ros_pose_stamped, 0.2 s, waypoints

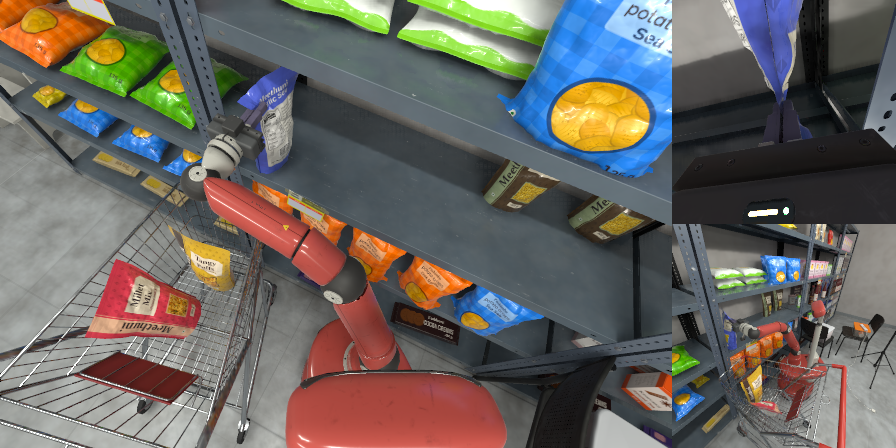R 626 166 1073, 71 -70 10, 70 71 0, 2. Camera 43 245 1594, 42 -24 -87, -33 -94 10
pose: {position: {x: 0.6262, y: 0.1663, z: 1.0726}, orientation: {x: 0.256, y: 0.622, z: -0.281, w: 0.685}}
gripper: {position: 0.0018}

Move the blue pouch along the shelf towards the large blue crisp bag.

pose: {position: {x: 0.6335, y: 0.1737, z: 1.0719}, orientation: {x: 0.259, y: 0.623, z: -0.283, w: 0.682}}
gripper: {position: 0.0119}
